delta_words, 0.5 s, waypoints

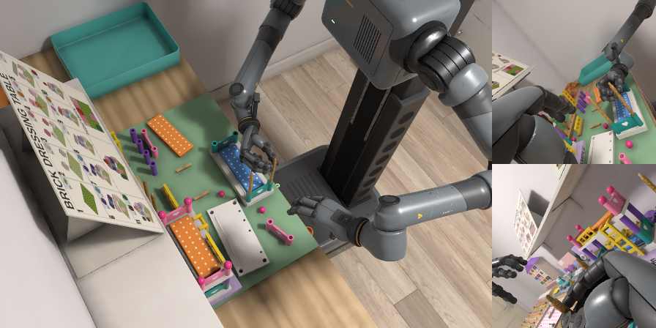R 145 1248 725, 73 0 -68, -68 -2 -73, 4, tips 16 35 123, 24 55 125, 6 55 124, -14 43 56. L 244 1158 523, -27 94 21, 74 34 -58, 96, tips 17 13 122, 29 -106 123, 6 -107 125, -18 -107 121. Base. Camera 1415, 5 86 50, 100 -6 0

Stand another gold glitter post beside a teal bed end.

R down 8 close 4t500503499i500498499m500499499r500500500 L right 0
